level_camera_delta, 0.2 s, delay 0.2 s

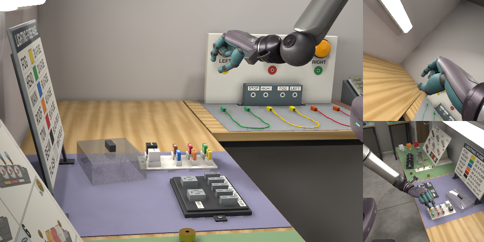R 99 149 1277, -44 66 61, -53 -74 42, 9, tips 15 30 125, 15 64 125, 6 44 74, -10 40 66, -21 39 59. Camera 1231, 1 23 97, 100 -3 0

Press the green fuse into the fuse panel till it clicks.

R497519484517477470501t500500500i500500500m500500500r499500500l499500500
